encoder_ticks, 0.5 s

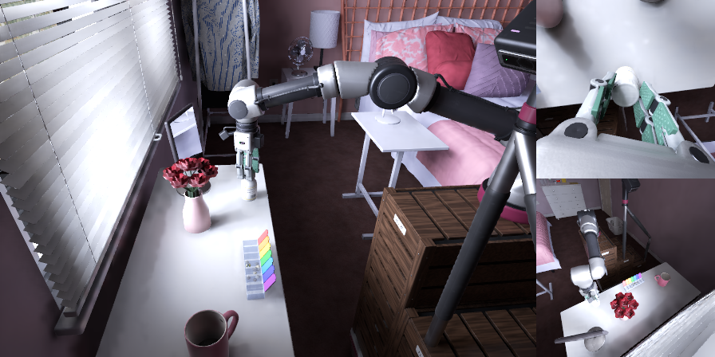R joints -77 65 42 0 73 -168, 500 658 107, 0 -1 -100, 91 -42 0, 41. Camera -438 691 667, 84 -9 -53, -10 -100 1
1170,2792,2528,2048,2875,139,41

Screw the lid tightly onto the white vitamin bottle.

1170,2794,2533,2049,2867,389,32
